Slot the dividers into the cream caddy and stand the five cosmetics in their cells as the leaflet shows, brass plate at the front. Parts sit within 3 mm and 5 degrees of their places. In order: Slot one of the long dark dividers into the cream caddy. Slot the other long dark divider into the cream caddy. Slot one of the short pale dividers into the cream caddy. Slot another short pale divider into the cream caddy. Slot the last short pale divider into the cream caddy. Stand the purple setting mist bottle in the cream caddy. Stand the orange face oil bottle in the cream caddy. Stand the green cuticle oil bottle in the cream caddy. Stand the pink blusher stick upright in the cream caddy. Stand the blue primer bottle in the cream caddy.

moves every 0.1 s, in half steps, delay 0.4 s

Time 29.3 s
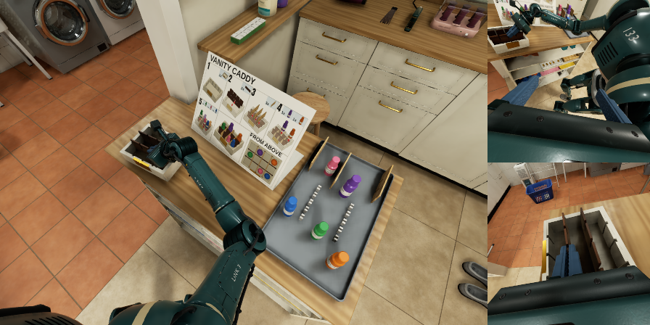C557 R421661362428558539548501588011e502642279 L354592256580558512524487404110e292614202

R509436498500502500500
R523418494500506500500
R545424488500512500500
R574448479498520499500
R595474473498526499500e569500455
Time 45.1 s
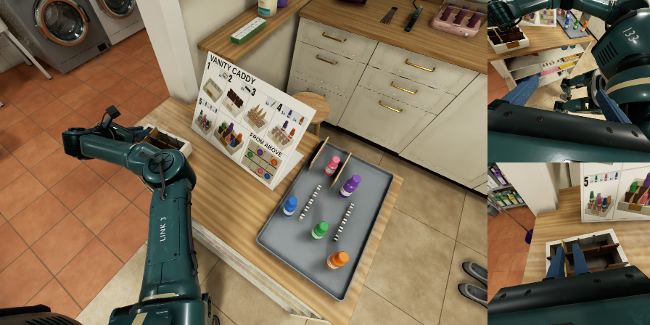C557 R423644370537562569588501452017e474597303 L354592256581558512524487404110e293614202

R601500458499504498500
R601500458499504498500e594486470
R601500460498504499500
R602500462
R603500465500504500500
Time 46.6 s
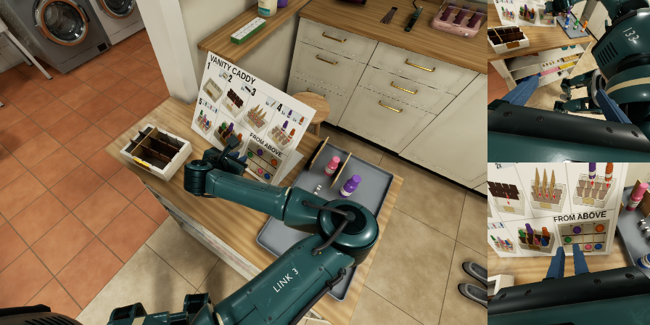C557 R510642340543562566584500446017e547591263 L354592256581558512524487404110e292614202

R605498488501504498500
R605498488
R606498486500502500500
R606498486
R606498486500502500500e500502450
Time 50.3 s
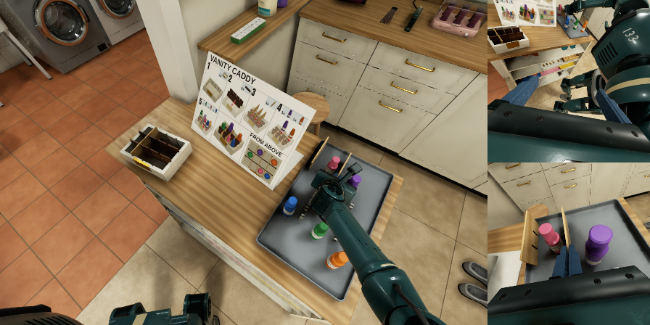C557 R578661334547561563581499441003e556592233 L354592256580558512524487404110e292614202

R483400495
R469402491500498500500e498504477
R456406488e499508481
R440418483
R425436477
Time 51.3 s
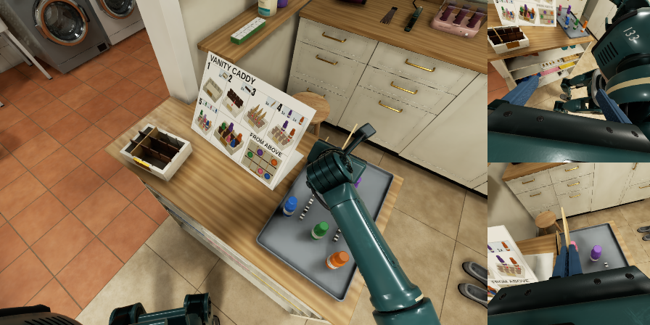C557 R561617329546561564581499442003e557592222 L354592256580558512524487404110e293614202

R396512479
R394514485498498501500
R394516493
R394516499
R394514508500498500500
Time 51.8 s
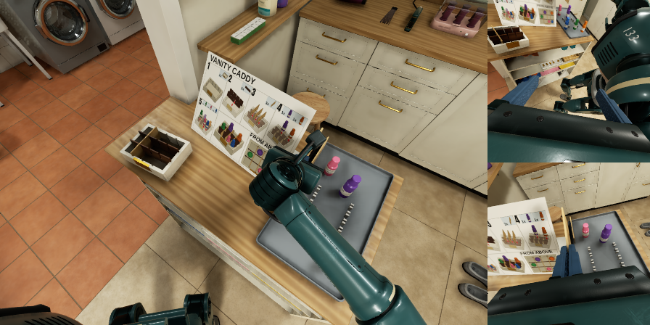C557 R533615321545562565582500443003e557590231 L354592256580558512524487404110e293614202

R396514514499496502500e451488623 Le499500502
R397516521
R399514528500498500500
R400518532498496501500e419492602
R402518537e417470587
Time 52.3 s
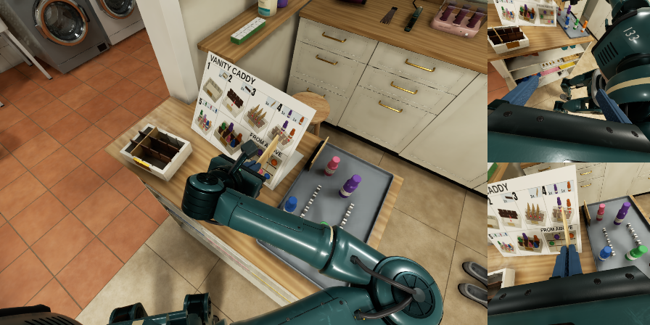C557 R504619321543562565583500445003e549588261 L354592256580558512524487404110e292614202

R403516541499496502500e410452574
R405514544500496500500e407448563
R406514544500496500500e404462554
R406516546499496502500e410484545
R406516546e410500539
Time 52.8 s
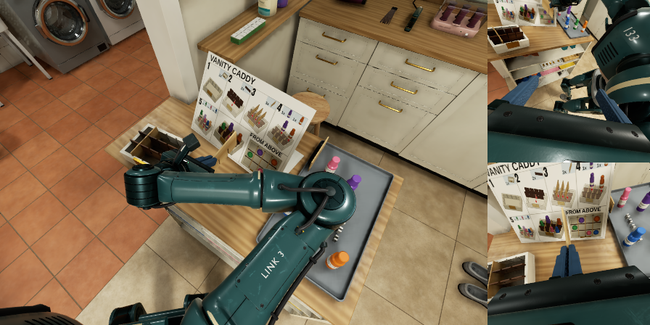C557 R477624329541564565585500447003e526582288 L354592256580558512524487404110e292614202

R406518546499496502500
R404516546499496502500
R404516546499496502500
R406516546500496500500
R409518543500494500500
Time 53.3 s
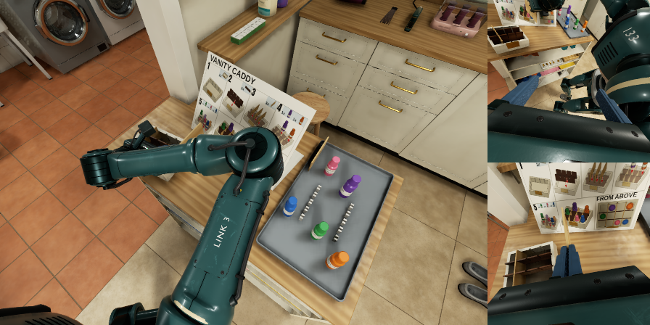C557 R451628342539564566586500449003e500578300 L354592256580558512524487404110e292614202

R414520540
R435526532499496502500
R465530519
R490526507
R497514503
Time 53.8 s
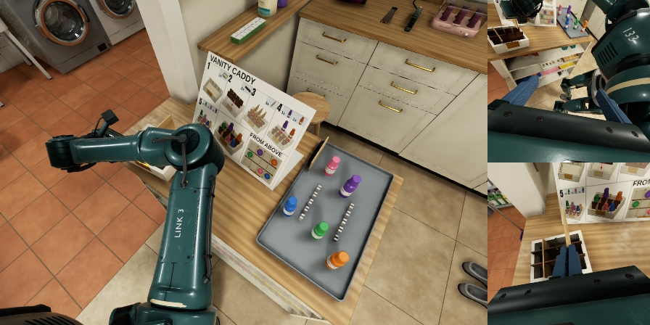C557 R423633355537565566587500451003e474583303 L354592256580558512524487404110e292614202

R500506500
hold
hold
hold
hold
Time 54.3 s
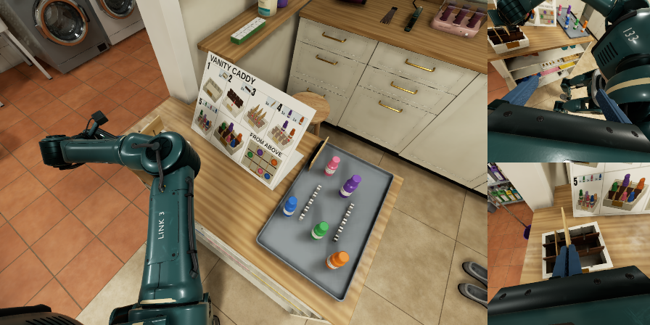C557 R418638358536565567588500452003e469587303 L354592256580558512524487404110e292614202

hold
R500506500500502500500
R500512500
R500516500
R499516502
R500520500
R498522499
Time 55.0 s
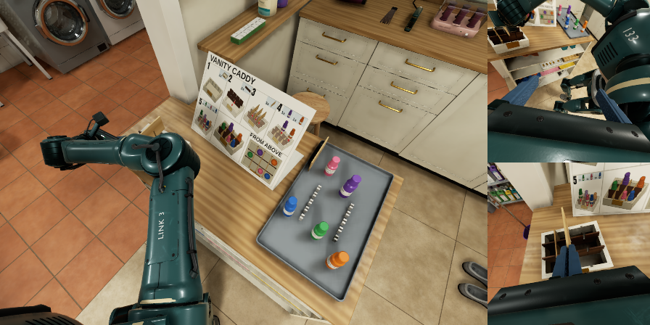C557 R418640358537565566587500452003e469588303 L354592256581558512524487404110e292614202

R498522499
R500518500
R500512500
R500508500
R501504502
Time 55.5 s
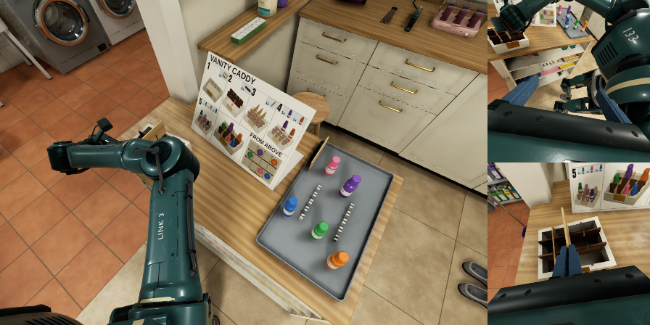C557 R418646358537565567587500451003e468591303 L354592256581558512524487404110e292614202

R501502502
R502506501502500499500
R499512498505500497500
R499520498505500497500
R499528498502500499500
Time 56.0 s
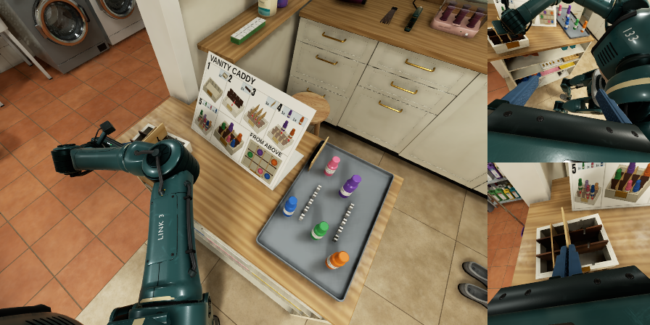C557 R418647358537565567587500452003e468592303 L354592256580558512524487404110e292614202

R500536500502500499500
R500540500
R500534500
R500522500
hold
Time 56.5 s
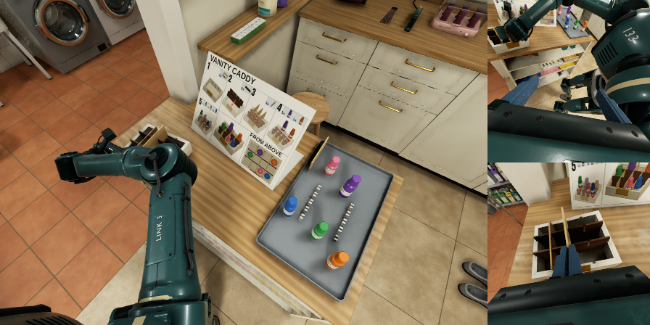C557 R418655357538561569587500452003e466595302 L354592256580558512524487404110e292614202

R500502500
hold
hold
R500500500500500500514
hold
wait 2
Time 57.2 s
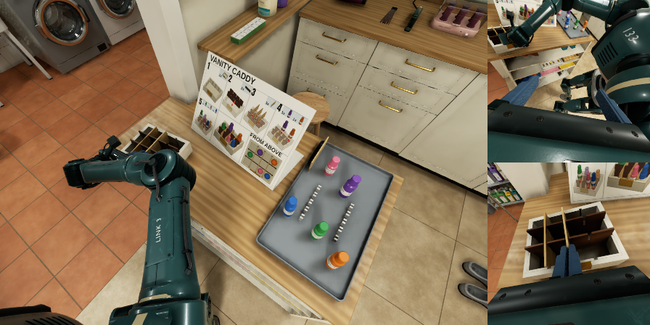C557 R418659357538561569587500452003e465598302 L354592256580558512524487404110e292614202

R500496500
R500474500e501476502
R506452500e511466505
R533446495e543464508
R562452486e570464509
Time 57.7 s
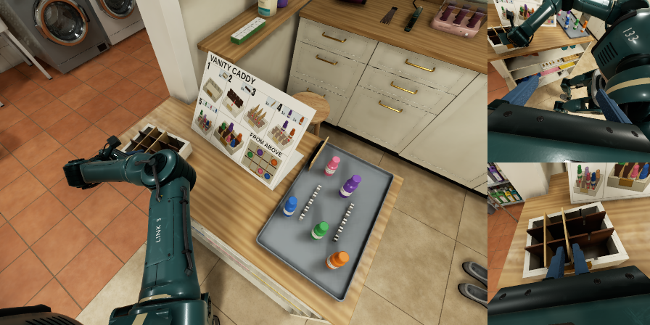C557 R418659357538561569587500452017e465598302 L354592256580558512524487404110e292614202

R586468483e588468504
R599484480e598474499
R604492477
R606492478
R606496478
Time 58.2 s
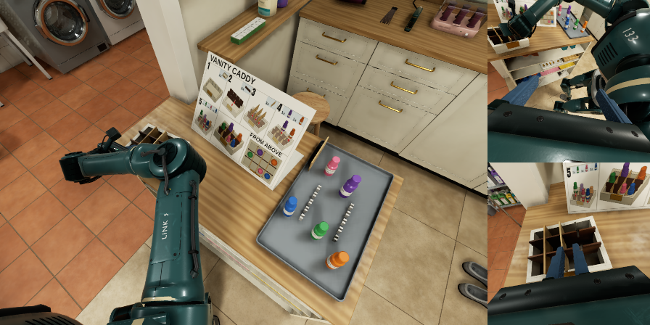C557 R427647355538561569588501452017e479589304 L354592256581558512524487404110e292615202

R605492480
R603492479
R603492479e592486453
R604492477e588486446
R604492477
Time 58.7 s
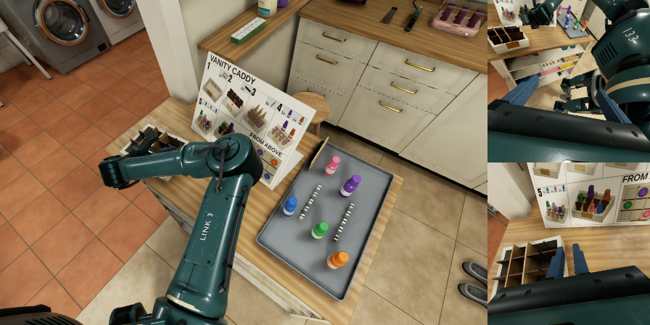C557 R455644349538561569588501452017e507585298 L354592256581558512524487404110e292615202

R603492479
R605492482
R602492483
R602492483
R604492484
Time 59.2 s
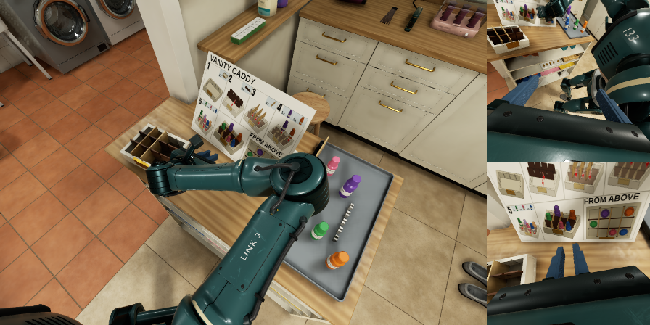C557 R487642343538561569588501452017e533583282 L354592256581558512524487404110e293615202

R604490486
R605488488500500500500
R605490488498498499500
R604492492
R605494496e509528424
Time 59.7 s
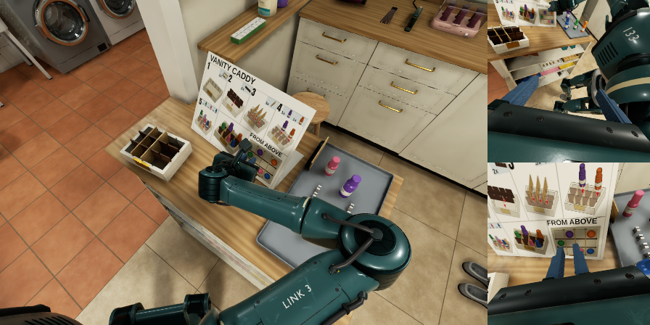C557 R516640338538561569588500452017e551588254 L354592256581558512524487404110e293615202

R605500505e506524441
R604504515e502518463
R601510526500502500500
R595518537
R588526550500504500500
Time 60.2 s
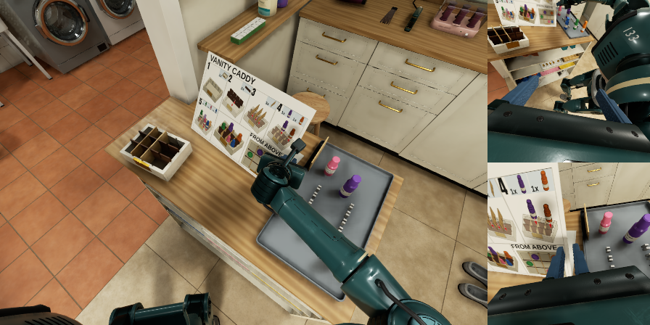C557 R545638337537562569588500453017e556595232 L354592256581558512524487404110e292615202

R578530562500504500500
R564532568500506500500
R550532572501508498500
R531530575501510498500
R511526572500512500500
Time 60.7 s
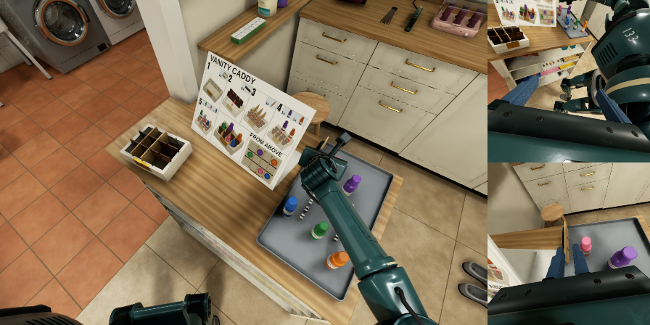C557 R568643346538562568587500451017e556593238 L354592256581558512524487404110e292615202

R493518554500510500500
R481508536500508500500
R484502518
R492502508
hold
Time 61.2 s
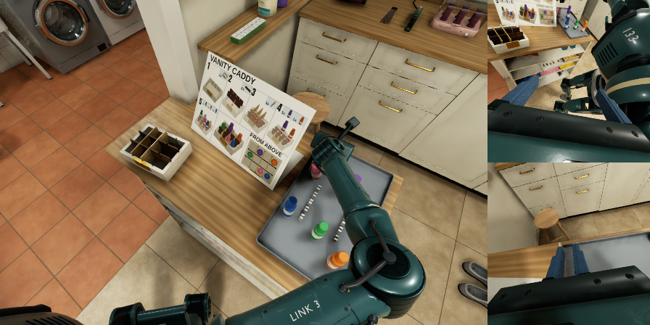C557 R578650365544562565583500444017e548589261 L354592256580558512524487404110e292615202

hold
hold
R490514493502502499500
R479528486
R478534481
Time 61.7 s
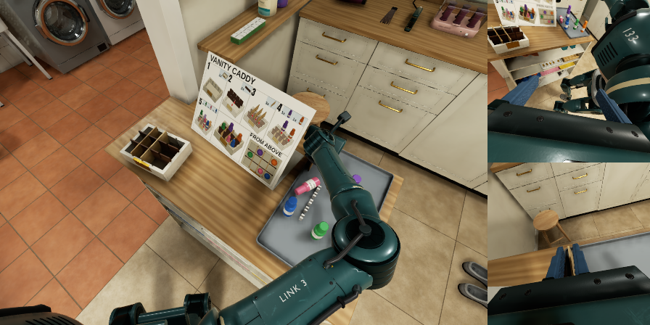C557 R576651369546562564581500442017e547589264 L354592256580558512524487404110e292614202

R483532481
R486530482
R489524487
R492516492
hold
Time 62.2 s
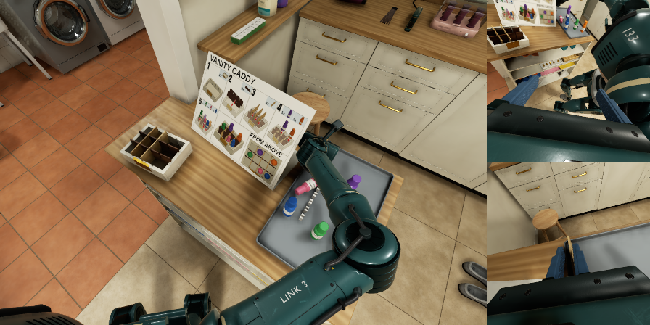C557 R572657365547561564581500441017e548591263 L354592256581558512524487404110e292614202

R499502498
hold
hold
hold
R500500500500500500483
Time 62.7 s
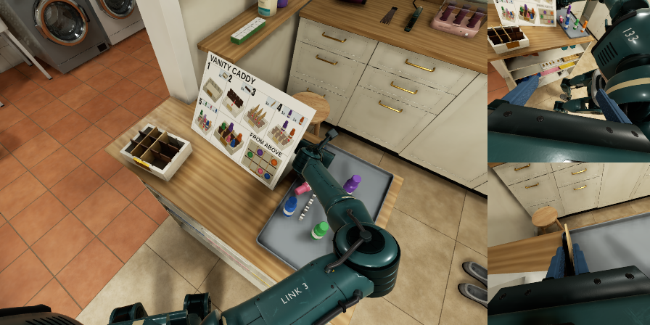C557 R570661363547561564581500441017e548592262 L354592256580558512524487404110e292614202

hold
hold
hold
hold
hold
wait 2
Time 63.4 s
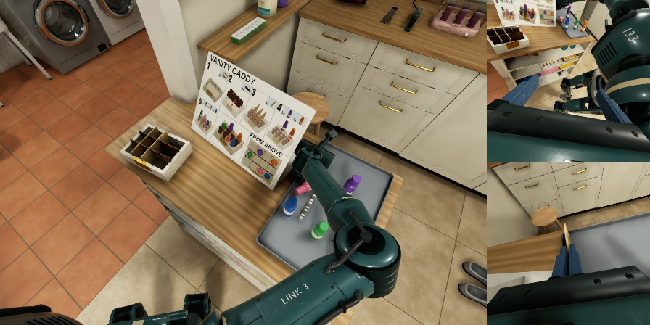C557 R570661363547561564581500441003e548592262 L354592256580558512524487404110e292614202

R509494496
R527482487
R538466475
R543454466
R526444453
R492438440
R465436432498500501500
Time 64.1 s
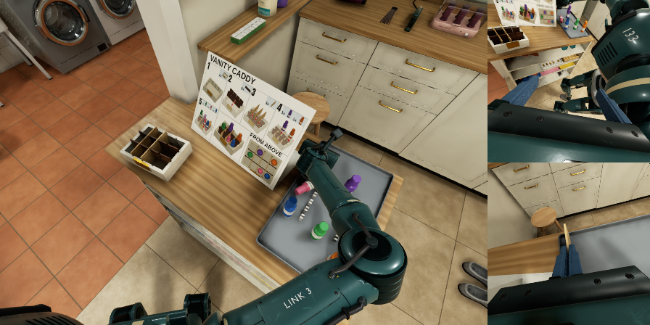C557 R575657360547561564581500441003e550591257 L354592256581558512524487404110e292614202

R451438430498502501500
R442442434
R435448436498500499500
R427454442e500520456
R417462449498500501500
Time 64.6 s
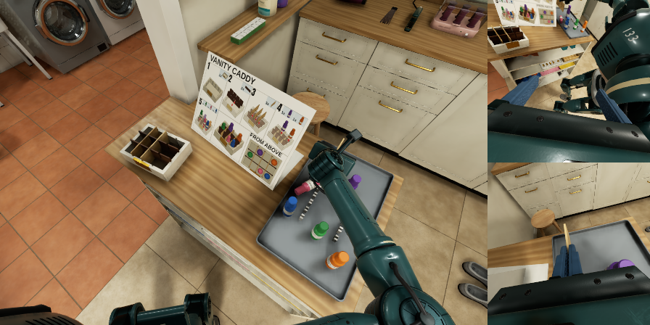C557 R571641344547562563580500441003e556593236 L354592256581558512524487404110e292614202

R408470457499498502500
R403480462498498501500
R399486469498498501500
R394492478
R393498489499498502500
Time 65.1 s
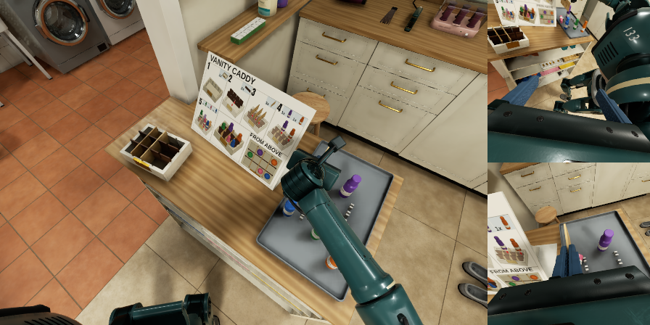C557 R550629328546563563581500441003e557596226 L354592256580558512524487404110e293614202

R391498496499496502500
R391500505498496501500
R392502513498496499500
R396504523e451458621
R400506532499496502500
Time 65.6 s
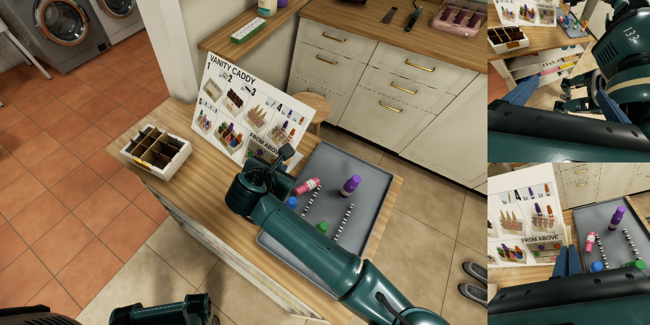C557 R522626323544564564582500443003e555591240 L354592256580558512524487404110e293614202

R401504541
R404508546498496499500
R407508551500496500500
R406508553
R408510553499496502500e413492567
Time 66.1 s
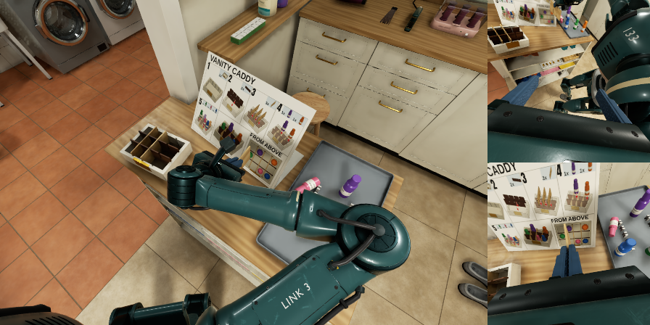C557 R491627332541564564584500446003e541581272 L354592256580558512524487404110e292614202

R408510553e411494558
R408508553500496500500e416500549
R406508553500494500500e413506542
R408508555e411506535
R408508555502496501500
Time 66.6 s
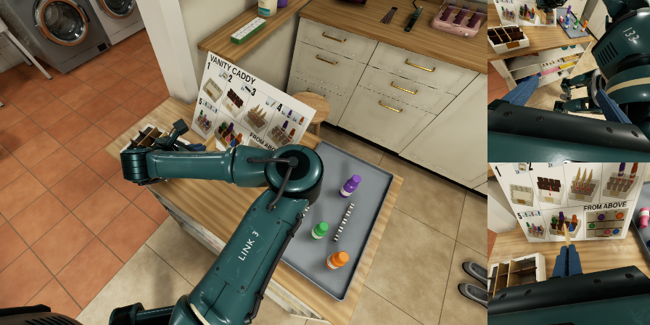C557 R465630346540565565585500448003e517579293 L354592256580558512524487404110e292614202

R413512552502496501500
R419524546500496500500
R440530535500496500500
R469534520
R491528510
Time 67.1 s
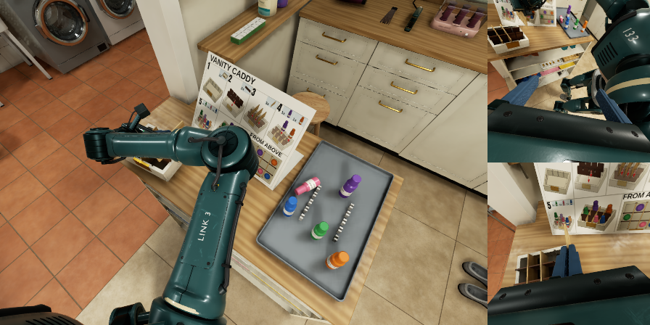C557 R442633359538565566587500450003e492581302 L354592256580558512524487404110e292614202

R499514504
R500504500
hold
hold
hold
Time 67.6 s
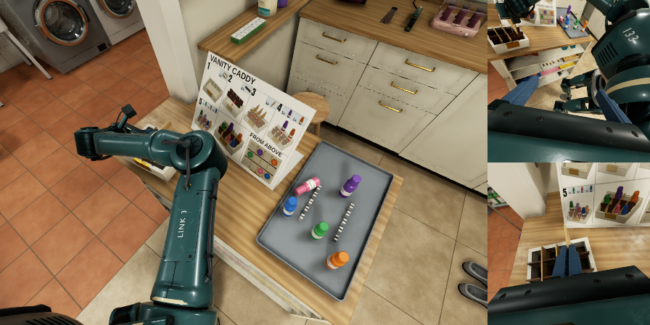C557 R434640364537565566588500452003e482586303 L354592256580558512524487404110e292614202

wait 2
R501504498499500502500
R501508498
R501512498
R500516500
R500520500
R500522500
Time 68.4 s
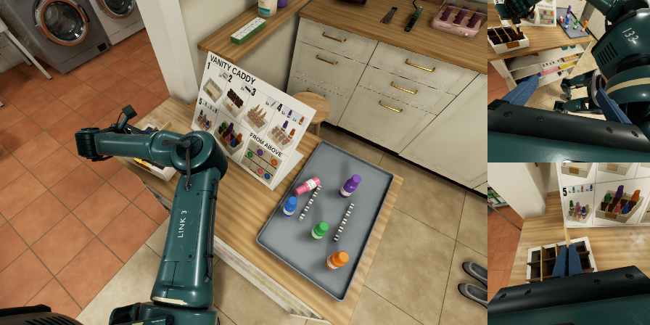C557 R434641364536565566588500452003e483587303 L354592256581558512524487404110e292615202

R500520500
R500518500
R500512500
R500508500
R501504502
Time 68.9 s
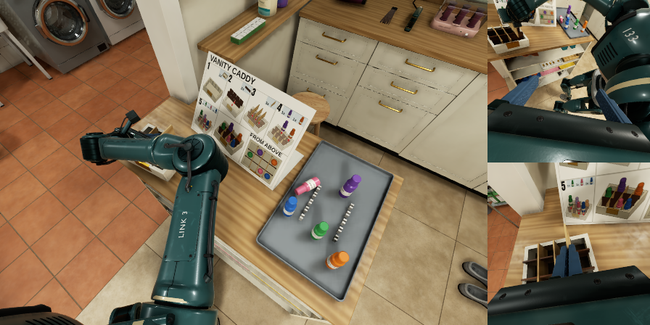C557 R434646364536565566588500452003e482590304 L354592256580558512524487404110e292615202

R501502504502500501500
R499504502504500499500
R499508498505500497500
R499516498505498497500
R499526498505500497500
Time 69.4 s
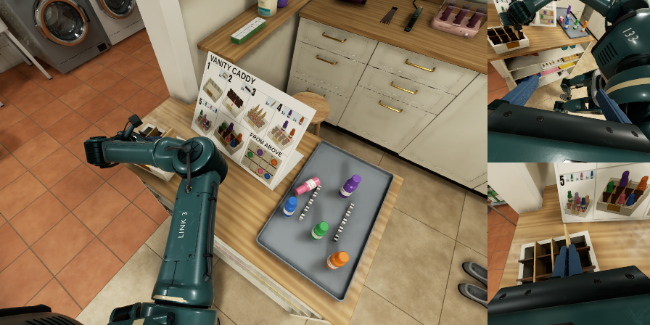C557 R434648364536565567588500452003e482591304 L354592256580558512524487404110e292614202

R499534498
R500540500
R500534500
R500520500
R500510500
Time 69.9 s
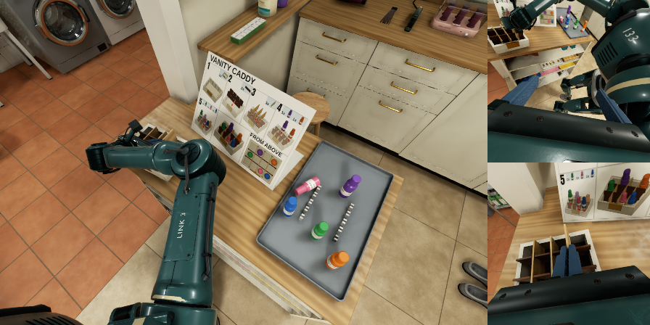C557 R434653364538561569588500452003e480594304 L354592256580558512524487404110e292615202

hold
hold
R500500500500500500539
hold
hold
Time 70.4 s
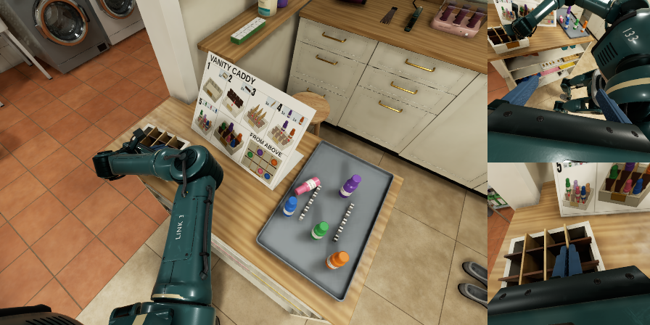C557 R434659364538561569588501452003e479597303 L354592256580558512524487404110e292614202

hold
hold
hold
hold
hold
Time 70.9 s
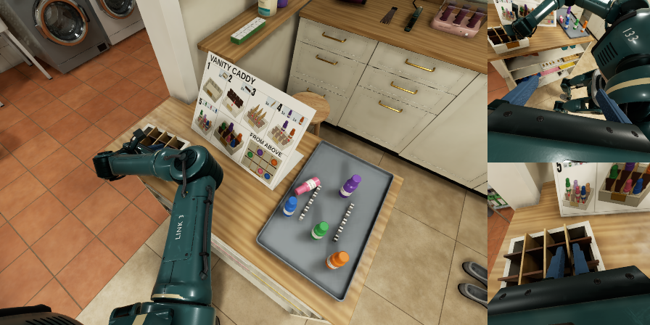C557 R434659364538561569588500452026e479597303 L354592256580558512524487404110e292614202

R500496500
R500474500
R504450499e510464503
R523434494500498500500
R543432487500496500500
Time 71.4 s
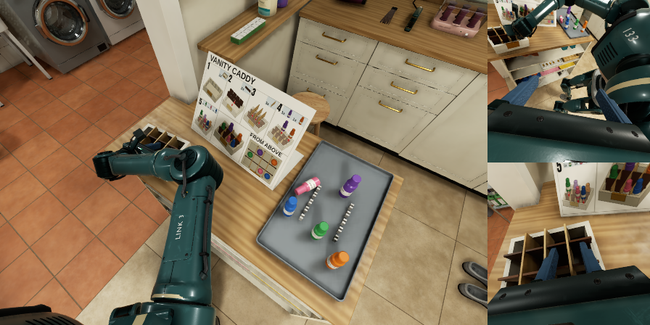C557 R434658364538561569588500452042e479597303 L354592256580558512524487404110e292614202

R571454483500494500500
R591482478500494500500
R601498474501494498500
R601500474501494498500
R599500474500494500500e602490456
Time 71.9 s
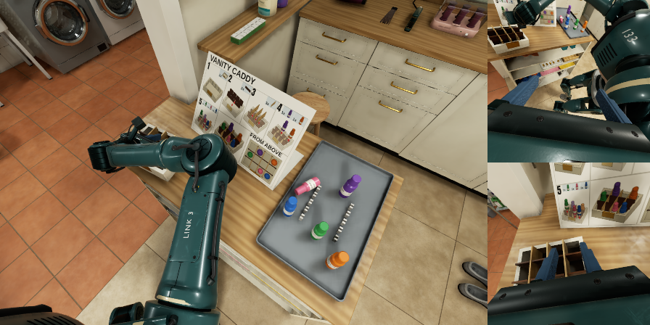C557 R443644361536561571589501454042e492587303 L354592256581558512524487404110e292614202

R601498474500494500500e596488448
R601498474500492500500e595492437
R601500474501492498500e593498429
R598498476501494498500
R599500474500494500500
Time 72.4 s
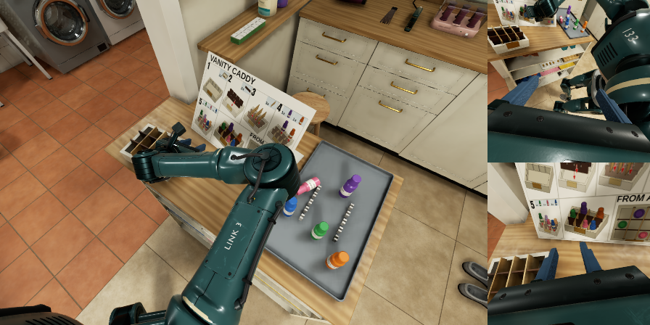C557 R473643353531560574592501461042e520584292 L354592256581558512524487404110e293614202

R601500474500494500500
R601500474502492501500
R601498474502492501500
R601498474501494498500
R599498474501494498500
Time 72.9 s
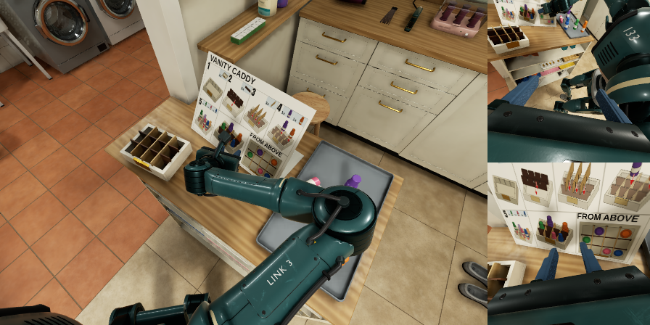C557 R498643347526560576594500467042e544586268 L354592256581558512524487404110e293615202

R599498474502494501500
R601498474502492501500e511534393
R601498474500492500500
R599498474500492500500
R599500474501494498500
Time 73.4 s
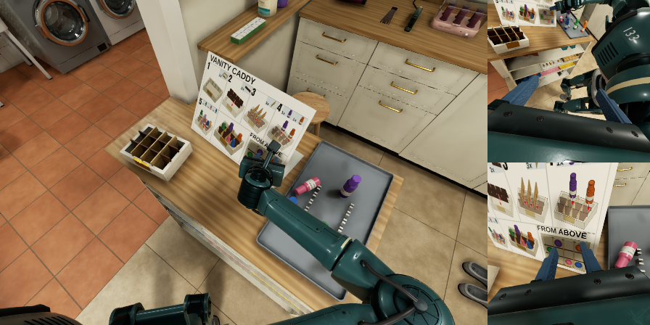C557 R526642340521559578596501473042e556592237 L354592256581558512524487404110e293615202

R601500474502494499500
R601500474502492501500
R601498474500492500500
R598498476501494498500e498478479
R594498477501494498500e498490485
